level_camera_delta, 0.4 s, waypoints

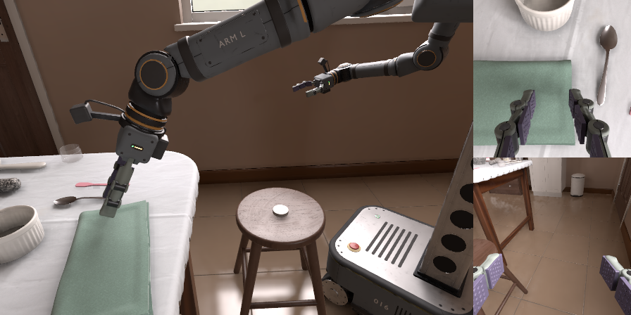R 255 336 1220, -91 26 -31, -31 5 95, 106. L -226 285 409, -49 86 -15, -30 0 96, 41. Camera 1054, -2 46 89, 100 4 0

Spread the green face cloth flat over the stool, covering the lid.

R500500500500500500500 L504522500500502500500
